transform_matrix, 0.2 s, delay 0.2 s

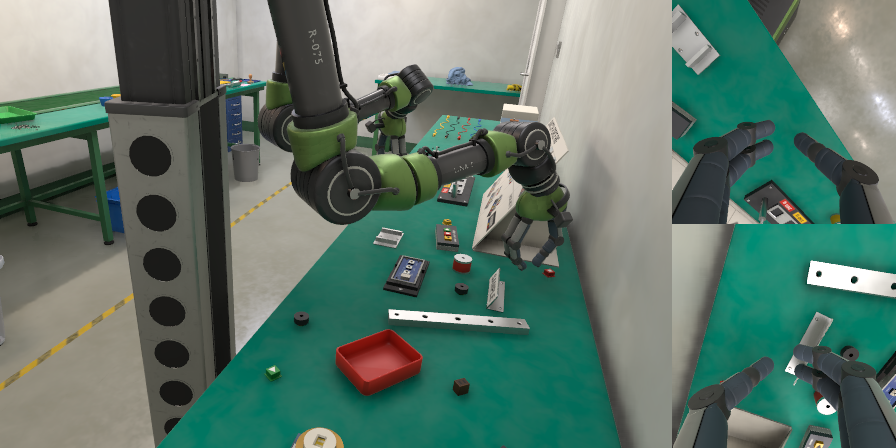R 535 -7 90, 0 0 -100, -98 -20 0, 20, tips 0 -19 145, 12 18 146, -12 18 147. L 301 438 127, 0 0 -100, -50 87 0, 20, tips 0 19 146, 12 -18 147, -12 -18 147. Base. Camera 163 -800 490, 0 92 -40, 100 2 5
right matrix: 0.202 -0.979 0.004 0.535 -0.979 -0.202 0.001 -0.007 -0.001 -0.004 -1.000 0.090; gripper: 0.020; thumb: 0.000 -0.019 0.145; index: 0.012 0.018 0.146; middle: -0.012 0.018 0.147
left matrix: -0.866 -0.499 0.001 0.301 -0.499 0.866 0.002 0.438 -0.002 0.001 -1.000 0.127; gripper: 0.020; thumb: 0.000 0.019 0.146; index: 0.012 -0.018 0.147; middle: -0.012 -0.018 0.147
base: 0.000 0.000 0.000

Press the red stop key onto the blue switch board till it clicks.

right matrix: 0.244 -0.970 -0.012 0.585 -0.970 -0.244 0.000 0.044 -0.003 0.012 -1.000 0.079; gripper: 0.021; thumb: 0.000 -0.020 0.145; middle: -0.012 0.017 0.147
